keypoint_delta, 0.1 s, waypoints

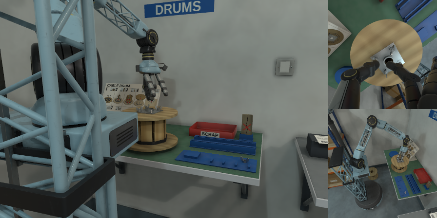R -71 169 1180, 3 100 -9, 41 -9 -91, 17, tips 0 -20 177, 30 125 157, 0 20 179, -30 125 157. Base. Camera 1231, 0 20 98, 100 1 0

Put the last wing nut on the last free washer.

R526491479496500502507499498t500499500i500500500m500499500r500500500 B500500501
